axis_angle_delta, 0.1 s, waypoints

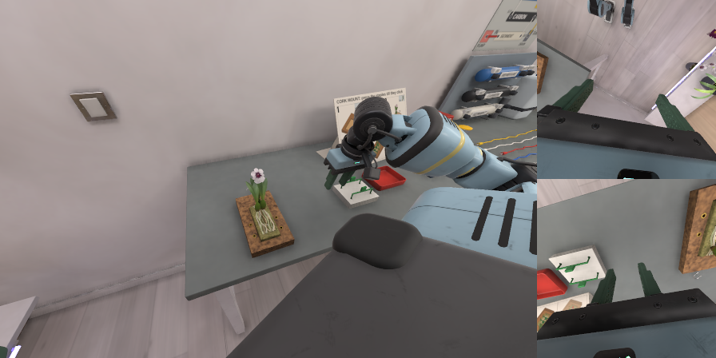R 350 -462 126, 17 -4 -98, 36 93 2, 40. L 320 160 285, 0 0 -100, 0 100 0, 110. Base. Head -40 40. Camera 173 -55 475, 59 -49 -64, -64 -77 0

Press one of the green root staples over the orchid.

right position: -2.0 -7.2 -1.0; rotation: -0.77 -0.58 -0.25 1.4
left position: 0.0 0.1 0.0; rotation: 0.82 0.57 -0.09 0.1
base: 0.0 0.0 0.0
head: 0.1 -0.1
